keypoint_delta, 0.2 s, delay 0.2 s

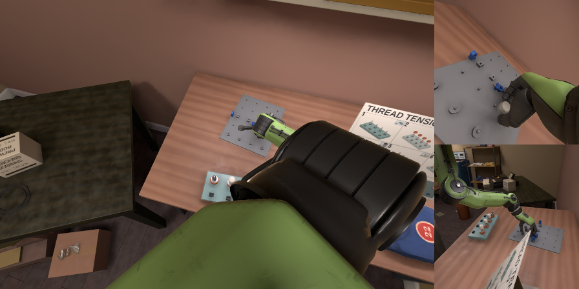R 192 759 469, 10 99 -3, 26 0 97, 34, tips 15 22 125, 24 72 125, 7 71 126, -10 40 66. Base. Head -40 62. Camera 785, 0 88 47, 100 0 0

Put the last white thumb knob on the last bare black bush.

R500500500504501510498501491t500506500i500496500m500495500r500500500 B500500500 E500500
